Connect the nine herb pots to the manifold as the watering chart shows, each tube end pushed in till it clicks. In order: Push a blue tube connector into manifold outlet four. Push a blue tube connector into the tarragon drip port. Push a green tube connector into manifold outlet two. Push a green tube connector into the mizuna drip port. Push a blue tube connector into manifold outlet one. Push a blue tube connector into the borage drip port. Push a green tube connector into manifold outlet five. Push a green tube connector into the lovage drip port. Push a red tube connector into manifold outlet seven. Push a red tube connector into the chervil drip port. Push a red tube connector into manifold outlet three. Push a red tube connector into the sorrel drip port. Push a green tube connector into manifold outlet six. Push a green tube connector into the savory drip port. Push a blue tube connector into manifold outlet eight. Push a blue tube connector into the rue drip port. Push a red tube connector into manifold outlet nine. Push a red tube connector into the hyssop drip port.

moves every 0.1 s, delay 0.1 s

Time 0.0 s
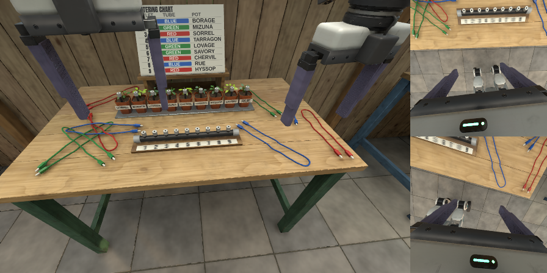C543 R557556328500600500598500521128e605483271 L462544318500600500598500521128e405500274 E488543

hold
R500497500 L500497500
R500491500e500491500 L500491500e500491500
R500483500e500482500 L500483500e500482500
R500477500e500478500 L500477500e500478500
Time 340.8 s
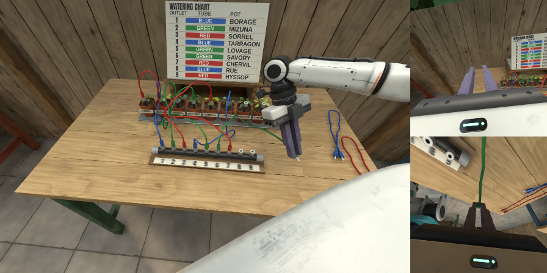C549 R568605334534585460590482539013e604538315 L382516356499536593600500501024e372528228 E475549

R494456540524508498500e501477499
R493460543526509499500e498482501
R493464547528509500500e498487501
R493469550529510501500e498491501
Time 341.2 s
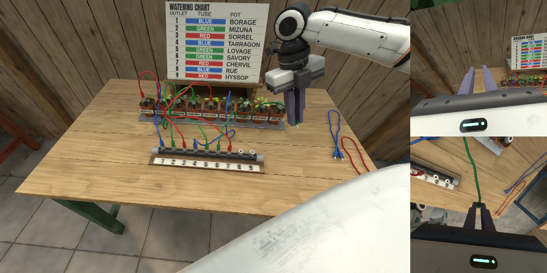C549 R566586352532594489594470517013e604530315 L381517356499536593600500501024e372528228 E475549

R492474551530510502500e498493501
R491481553531510504500e501498499
R491487553532510506500e504502497
R493498551533510508500e506504495
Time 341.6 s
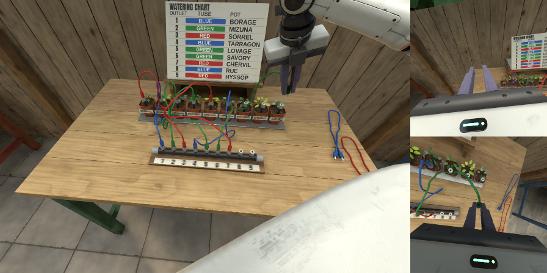C549 R562576375529592527596473488013e604529315 L381517356499536593600500501024e372528228 E475549

R493510548533510509500
R494525539528508509500
R496536528522505507500
R497536515513502505500
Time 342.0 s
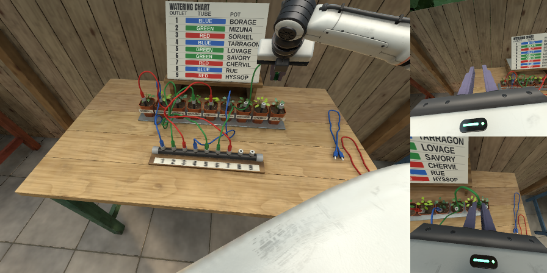C549 R559582394526575561594495467013e606534313 L382516356499536593600500501024e372528228 E475549

R499530505505500502500
R500519500
R500510499
hold
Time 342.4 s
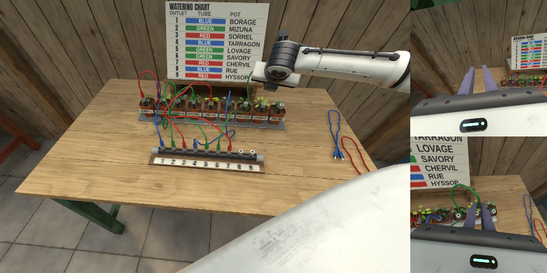C549 R559593396524570567594500466013e606537313 L382516356499536593600500501024e372528228 E475549

R500502500
hold
hold
R500508500
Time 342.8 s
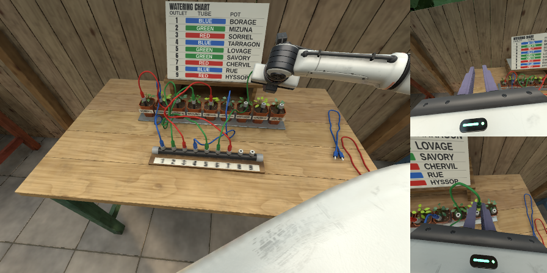C549 R559593396524571566594500466013e606537313 L382517356499536593600500501024e372528228 E475549

R501516499
R501521499
R500521500
R500519500
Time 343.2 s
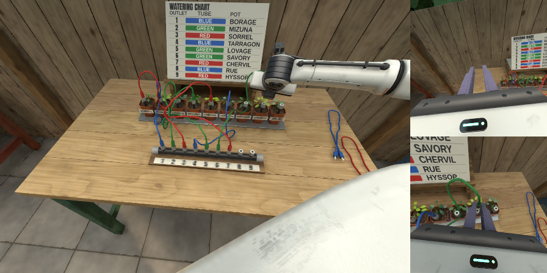C549 R559602396524571566594500466013e606539313 L382517356499536593600500501024e372528228 E475549

R500515500
R500512500
R500509500
R500509500
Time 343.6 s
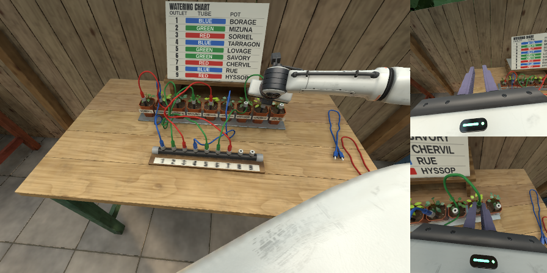C549 R559607396524571567594500466013e605541314 L382517356499536593600500501024e372528228 E475549

R500510500
R500512500
R500513500499500501500e498498502
R500514500e499499501
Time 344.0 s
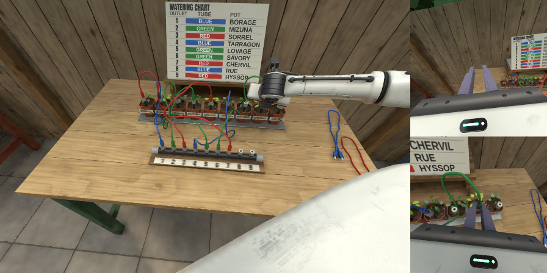C549 R559610397524570567594500466013e604541315 L382516356499536593600500501024e372528228 E475549

R500512500
R500512500
hold
R500508500
R500504500
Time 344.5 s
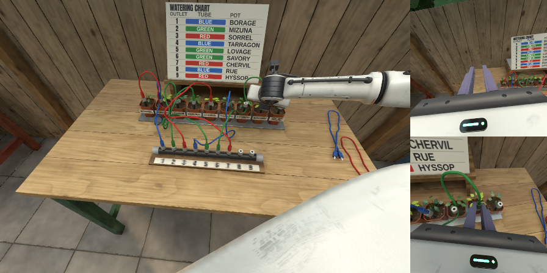C549 R559610397525569568594501465013e604541315 L382517356499536593600500501024e372528228 E475549

R500503500
hold
hold
R500500500500500500500
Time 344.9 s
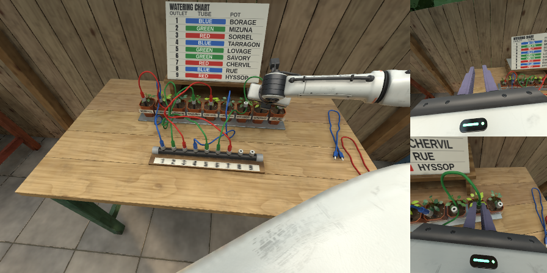C549 R559610396524571567594500466013e605541314 L382517356499536593600500501024e372528228 E475549

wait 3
R500500500500500500515
R500500500500500500511
hold
hold
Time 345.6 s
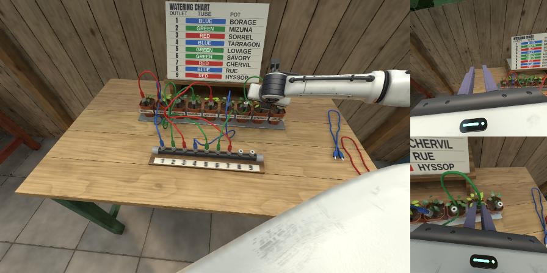C549 R559610396524571567594500466013e605541314 L382517356499536593600500501024e372528228 E475549

hold
hold
hold
hold
R500500500500500500506
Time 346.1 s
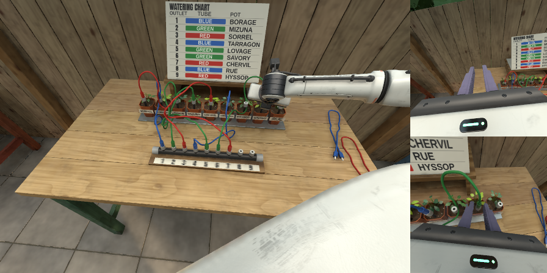C549 R559610396524571567594500466024e605541314 L382517356499536593600500501024e372528228 E475549

hold
R499499499
R498496494499500500500
R496491490
R495485487
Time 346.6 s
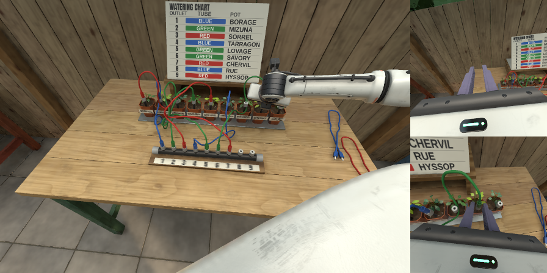C549 R558609394524571566594500466024e605540314 L382517356499536593600500501024e372528228 E475549

R495479486
R496471487
R497463490
R498455493
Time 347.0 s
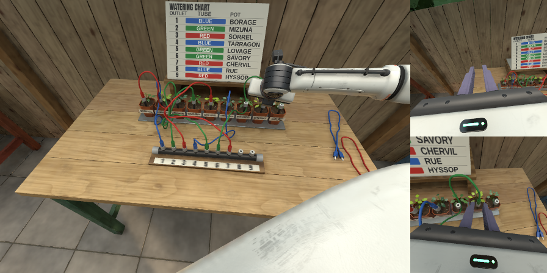C549 R556598389524571566594500466024e608538312 L382517356499536593600500501024e372528228 E475549

R502453494497500501500
R511459493490501504500
R524472491482503507500
R538488488476503511500
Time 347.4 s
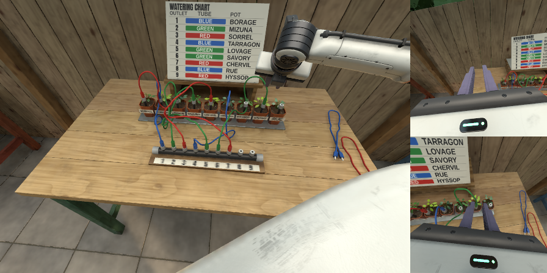C549 R559579385521578558594501465024e611533309 L382517356499536593600500501024e372528228 E475549

R547502485473503513500
R552512484475504512500
R553519485478504510500
R554524486480504508500
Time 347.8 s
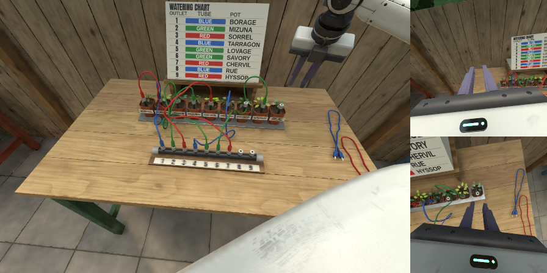C549 R583582378506598520591503459024e617533302 L382517356499536593600500501024e372528228 E475549

R554527486483504507500
R553530486486504505500
R552533485488504504500
R550535486490504504500
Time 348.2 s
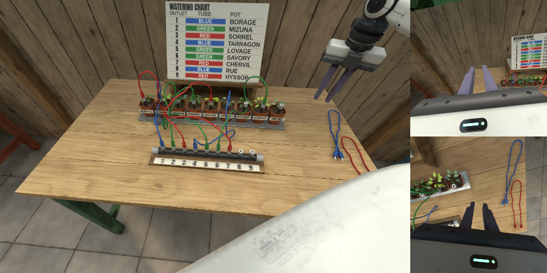C549 R604593373497600499589502453024e618535300 L382517356499536593600500501024e372528228 E475549

R548537486492503503538
R546540486493503502500
R542543486495504501500
R534546486498504500500
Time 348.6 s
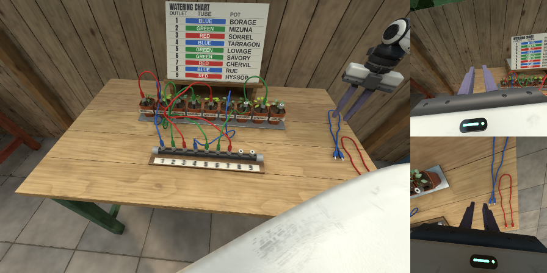C549 R626613365491599486585501448035e616538302 L382517356499536593600500501024e372528228 E475549

R525543487499503500500e497507504
R514534491
R505524495501501499500
R501514496
